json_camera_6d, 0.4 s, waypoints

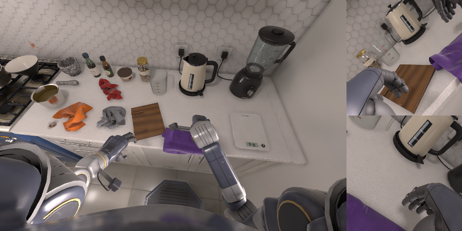R 102 73 636, 0 54 84, 20 -83 53, 74, tips 15 2 124, 21 92 126, 4 92 125, -13 92 121, -28 94 108. L -189 143 563, 11 33 94, -38 89 -26, 59, tips 15 -10 124, 24 -84 125, 6 -84 125, -10 -40 66, -21 -39 59. Base. Head 6 57. Camera 1095, 0 -54 -84
{"right": {"position": [0.102, 0.073, 0.636], "rotation": [-0.981, -0.163, 0.108, 0.196, -0.826, 0.528], "gripper": 0.074, "thumb": [0.015, 0.002, 0.124], "index": [0.021, 0.092, 0.126], "middle": [0.004, 0.092, 0.125], "ring": [-0.013, 0.092, 0.121], "little": [-0.028, 0.094, 0.108]}, "left": {"position": [-0.189, 0.143, 0.563], "rotation": [0.918, 0.330, -0.219, -0.382, 0.886, -0.264], "gripper": 0.059, "thumb": [0.015, -0.010, 0.124], "index": [0.024, -0.084, 0.125], "middle": [0.006, -0.084, 0.125], "ring": [-0.010, -0.040, 0.066], "little": [-0.021, -0.039, 0.059]}, "base": [0.000, 0.000, 0.000], "head": [0.098, 0.999]}

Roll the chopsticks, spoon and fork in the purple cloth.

{"right": {"position": [0.091, 0.088, 0.665], "rotation": [-0.981, -0.167, 0.104, 0.196, -0.820, 0.538], "gripper": 0.068, "thumb": [0.015, 0.007, 0.124], "index": [0.021, 0.090, 0.126], "middle": [0.004, 0.089, 0.125], "ring": [-0.013, 0.089, 0.121], "little": [-0.028, 0.090, 0.109]}, "left": {"position": [-0.189, 0.143, 0.563], "rotation": [0.918, 0.331, -0.218, -0.382, 0.886, -0.264], "gripper": 0.059, "thumb": [0.015, -0.010, 0.124], "index": [0.024, -0.083, 0.125], "middle": [0.006, -0.084, 0.125], "ring": [-0.010, -0.040, 0.065], "little": [-0.021, -0.040, 0.059]}, "base": [0.000, 0.000, 0.000], "head": [0.098, 0.999]}
